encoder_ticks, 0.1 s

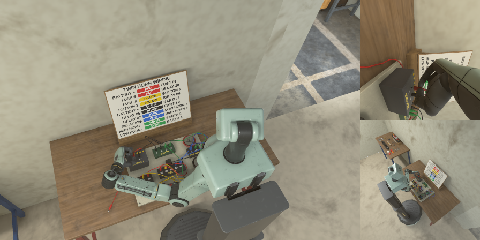R joints -60 14 91 -66 -102 17, 474 263 107, 16 -78 -60, 99 15 8, 0, tips 21 43 128, 25 66 132, 8 53 77, -14 51 68. Torso joints 690. Base. Camera -294 327 1574, 51 -22 -83, -35 -93 3
1363,2209,3081,1295,883,2244,0,21,43,128,25,66,132,8,53,77,-14,51,68,690,0,0,2048

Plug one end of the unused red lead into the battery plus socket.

1359,2209,3074,1287,879,2241,0,26,61,119,29,47,119,8,54,75,-14,53,66,690,0,0,2048
